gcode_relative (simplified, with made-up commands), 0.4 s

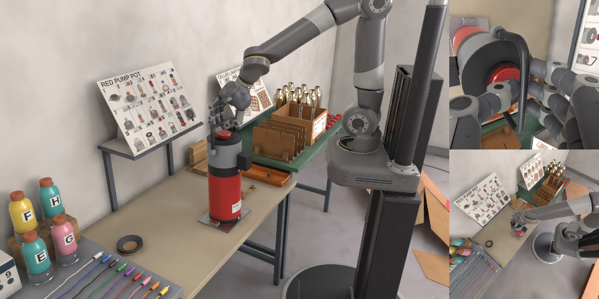R 557 40 436, 47 -20 -86, 80 -32 51, 6, tips 0 -16 175, 30 13 178, 0 13 177, -30 12 178. Base. Camera 287 1308 930, 18 -89 -42, -98 -20 -1

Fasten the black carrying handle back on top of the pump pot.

G91 G1 X-0.8 Y-0.2 Z-5.0 A0.0 B0.0 C0.0 S0.0
